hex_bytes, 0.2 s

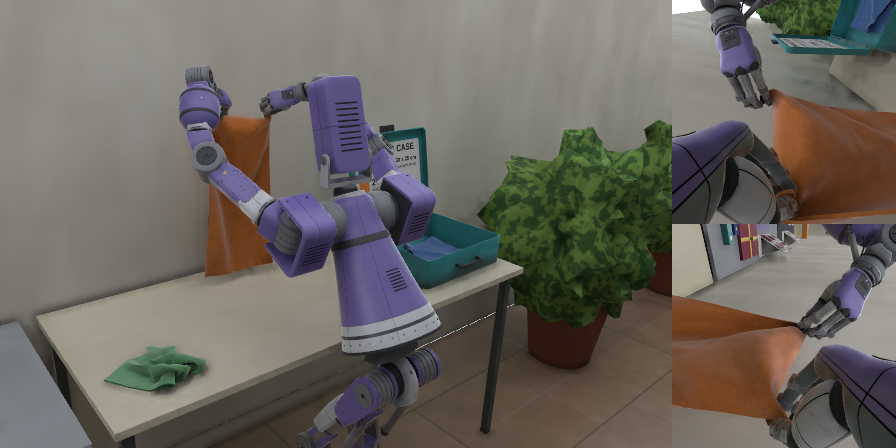R -227 329 2073, -54 53 66, -80 -7 -59, 0, tips 18 44 122, 23 57 126, 3 56 125, -12 51 121. L -396 328 1937, -43 72 54, -74 6 -67, 1, tips 16 -44 122, 21 -60 125, 4 -60 125, -13 -54 122. Base. Camera 922, 1 33 94, 100 -3 0

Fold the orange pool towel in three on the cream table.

7B07FC8B58077D6820FFF8008008008008008008008008008008008007757F48A4817770800FFF800800800800800800800800800800800800800800800
